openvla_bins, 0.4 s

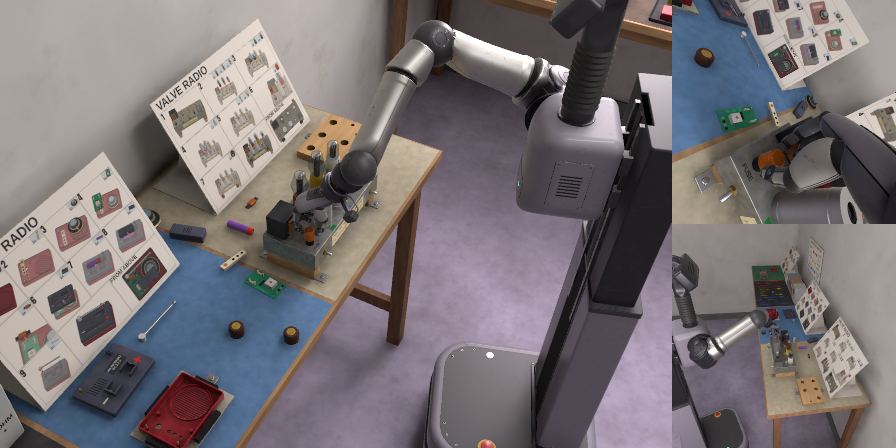R -56 14 1635, -1 71 71, -99 -11 9, 12, tips 13 22 105, 13 55 106, 6 37 58, -8 35 53. Base. Camera 1289, 1 -71 -71

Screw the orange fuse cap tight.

128 128 128 128 128 128 17 116 134 128 140 123 128 128 128 128 128 128 128 128 128 128
